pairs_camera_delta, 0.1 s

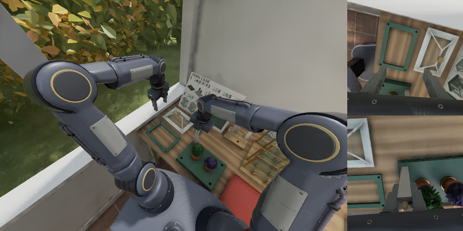R 138 92 648, -1 63 77, 73 53 -43, 19. L -72 -61 639, 0 63 77, 58 -63 51, 68. Base. Camera 740, 0 -63 -77

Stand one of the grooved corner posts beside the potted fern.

R: position x=+1 y=+6 z=+8 rotation rx=+0.1 ry=+0.1 rz=+0.0 grip=-19 | L: position x=+0 y=+0 z=+0 rotation rx=+0.1 ry=+0.0 rz=+0.0 | base forward=+0 left=+0 turn_left=+0.0
